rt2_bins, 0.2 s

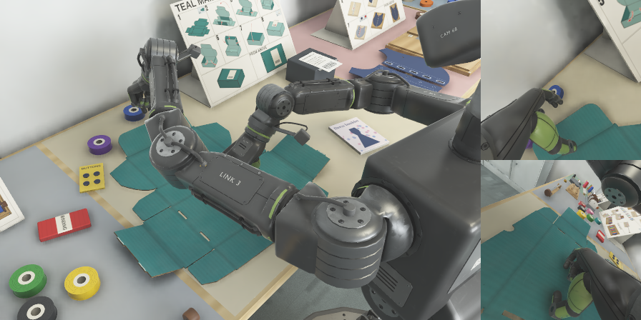R 379 151 -1, 0 0 -100, -12 99 0, 30, tips 16 16 107, 16 78 108, 6 43 75, -10 40 67, -22 39 60. L 698 205 55, -10 -1 -99, -99 -12 10, 78, tips 16 -1 125, 23 -93 125, 6 -94 125, -10 -40 66, -21 -39 60. Base. Camera -172 540 669, 63 -44 -65, -56 -83 2

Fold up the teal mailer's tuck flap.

0 128 128 128 128 128 128 170 128 128 128 128 128 128 128 128 128 128 128 128 128 128 128 127 129 125 128 133 130 91 128 123 128 128 131 128 128 132 128 128 128 128 128 128 128 128 128 128
